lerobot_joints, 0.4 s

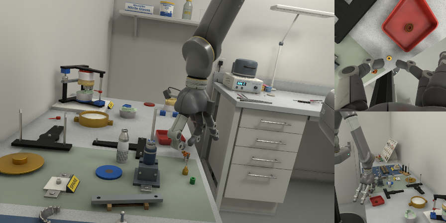R joints 39 39 9 120 -23 24 86, 442 -235 882, 0 -1 -100, -34 -94 1, 27, tips 0 -27 158, 30 125 157, 0 24 160, -30 124 157. Torso joints 852. Camera 293 502 1181, 28 -92 -26, -94 -32 13
{"j1.pos": 39.1, "j2.pos": 39.4, "j3.pos": 8.7, "j4.pos": 120.5, "j5.pos": -22.5, "j6.pos": 24.4, "j7.pos": 86.4, "grip.pos": 18, "thumb_x.pos": 0.0, "thumb_y.pos": -26.7, "thumb_z.pos": 158.0, "index_x.pos": 30.3, "index_y.pos": 124.6, "index_z.pos": 156.8, "middle_x.pos": 0.0, "middle_y.pos": 23.8, "middle_z.pos": 160.4, "ring_x.pos": -30.3, "ring_y.pos": 124.3, "ring_z.pos": 157.2, "t1.pos": 851.9}

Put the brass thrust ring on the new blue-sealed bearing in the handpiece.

{"j1.pos": 38.1, "j2.pos": 41.8, "j3.pos": 7.6, "j4.pos": 120.0, "j5.pos": -22.2, "j6.pos": 22.1, "j7.pos": 87.5, "grip.pos": 17, "thumb_x.pos": 0.0, "thumb_y.pos": -25.8, "thumb_z.pos": 157.3, "index_x.pos": 30.3, "index_y.pos": 124.5, "index_z.pos": 156.8, "middle_x.pos": 0.0, "middle_y.pos": 23.7, "middle_z.pos": 160.5, "ring_x.pos": -30.3, "ring_y.pos": 124.6, "ring_z.pos": 157.0, "t1.pos": 852.0}
